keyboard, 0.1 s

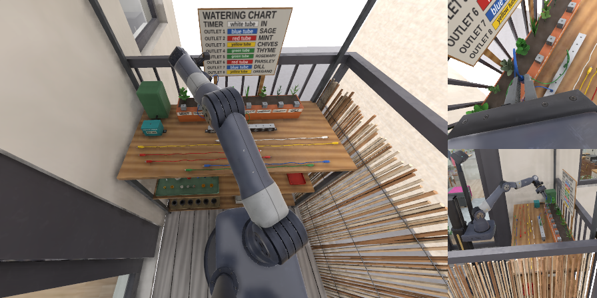R -72 435 721, 43 76 48, 74 0 -67, 11. Base. Camera 697, 0 81 58, 100 0 0

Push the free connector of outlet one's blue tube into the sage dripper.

> d5 f23 w6 i1 q1 l1 x11
